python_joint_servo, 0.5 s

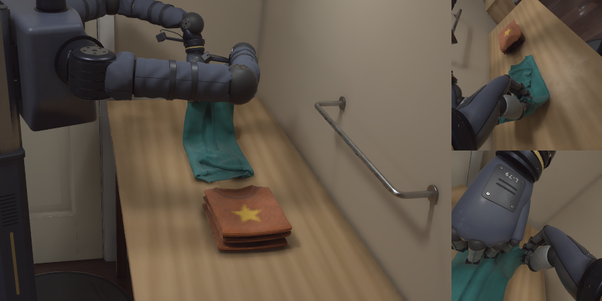R joints 86 27 -93 85 96 -38 -10, 597 28 161, 5 18 -98, 44 88 18, 0, tips 15 38 124, 21 52 126, 4 52 127, -12 47 122, -28 49 109. L joints 90 33 -94 97 106 -65 -41, 490 58 152, 6 18 -98, 18 97 19, 0, tips 12 -49 119, 22 -57 125, 3 -60 126, -13 -52 122, -28 -53 109. Torso joints 662. Camera -372 -1442 864, 49 74 -46, 85 -52 7
right.servo_j([1.504, 0.471, -1.623, 1.476, 1.680, -0.663, -0.178])
right.gripper.move(0.000)
right.move_thumb(0.015, 0.038, 0.124)
right.move_index(0.021, 0.052, 0.126)
right.move_middle(0.004, 0.052, 0.127)
right.move_ring(-0.012, 0.047, 0.122)
right.move_little(-0.028, 0.049, 0.109)
left.servo_j([1.577, 0.579, -1.637, 1.693, 1.842, -1.135, -0.716])
left.gripper.move(0.000)
left.move_thumb(0.012, -0.049, 0.119)
left.move_index(0.022, -0.057, 0.125)
left.move_middle(0.003, -0.060, 0.126)
left.move_ring(-0.013, -0.052, 0.122)
left.move_little(-0.028, -0.053, 0.109)
torso.move(0.662)

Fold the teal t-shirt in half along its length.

right.servo_j([1.482, 0.603, -1.584, 1.585, 1.704, -0.652, -0.220])
right.move_thumb(0.022, 0.080, 0.098)
right.move_index(0.019, 0.026, 0.112)
right.move_middle(0.005, 0.037, 0.118)
right.move_ring(-0.012, 0.047, 0.121)
right.move_little(-0.027, 0.049, 0.109)
left.servo_j([1.611, 0.481, -1.646, 1.706, 1.790, -1.145, -0.588])
left.move_thumb(0.021, -0.077, 0.101)
left.move_index(0.020, -0.034, 0.114)
left.move_middle(0.005, -0.043, 0.118)
left.move_ring(-0.012, -0.052, 0.122)
